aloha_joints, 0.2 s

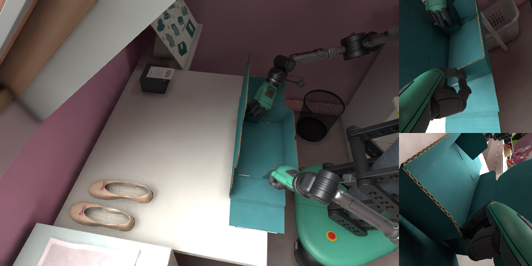R joints 30 38 -35 101 62 -55 -66, 523 -115 755, 45 -1 -89, 5 100 1, 0, tips 15 41 123, 21 53 125, 3 51 124, -12 51 120, -27 50 109. L joints 5 28 1 120 53 -85 -51, 422 220 780, 11 11 -99, -41 91 6, 0, tips 33 -78 95, 28 -109 122, 5 -40 64, -9 -37 59, -22 -37 55. Torso joints 218. Base. Camera 595 624 1539, 13 -61 -78, -98 -18 -2
[0.092, 0.496, 0.016, 2.090, 0.918, -1.491, -0.894, 0.00, 0.033, -0.078, 0.095, 0.028, -0.109, 0.122, 0.005, -0.040, 0.064, -0.009, -0.037, 0.059, -0.022, -0.037, 0.055, 0.529, 0.667, -0.616, 1.770, 1.081, -0.959, -1.155, 0.00, 0.015, 0.041, 0.123, 0.021, 0.053, 0.125, 0.003, 0.051, 0.124, -0.012, 0.051, 0.120, -0.027, 0.050, 0.109, 0.218, 0.000, 0.000, 0.000]

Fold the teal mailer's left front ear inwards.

[0.251, 0.517, -0.180, 2.078, 0.858, -1.585, -0.902, 0.00, 0.033, -0.078, 0.095, 0.029, -0.112, 0.121, 0.005, -0.040, 0.065, -0.010, -0.038, 0.058, -0.022, -0.037, 0.055, 0.534, 0.653, -0.626, 1.730, 1.089, -0.957, -1.176, 0.00, 0.020, 0.075, 0.103, 0.019, 0.032, 0.115, 0.005, 0.042, 0.120, -0.012, 0.049, 0.119, -0.027, 0.050, 0.109, 0.217, 0.000, 0.000, 0.000]
